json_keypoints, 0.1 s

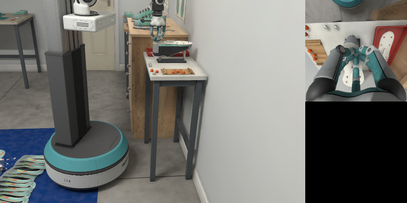R 441 257 971, 0 0 -100, 59 81 0, 10, tips 0 -14 146, 13 -4 145, 8 10 144, -8 11 145, -13 -4 145. Camera 830 -1531 1379, -20 88 -43, 97 23 3
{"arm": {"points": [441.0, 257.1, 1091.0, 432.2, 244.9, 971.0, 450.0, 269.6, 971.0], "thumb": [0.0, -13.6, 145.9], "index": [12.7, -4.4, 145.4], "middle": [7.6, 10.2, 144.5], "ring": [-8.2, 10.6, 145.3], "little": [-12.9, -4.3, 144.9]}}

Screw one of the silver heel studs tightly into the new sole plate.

{"arm": {"points": [440.7, 256.9, 1089.4, 431.7, 251.9, 969.4, 449.7, 261.7, 969.4], "thumb": [0.0, -10.0, 144.1], "index": [8.9, -2.4, 143.3], "middle": [5.0, 7.1, 142.6], "ring": [-4.8, 5.2, 142.2], "little": [-8.7, -3.5, 142.4]}}
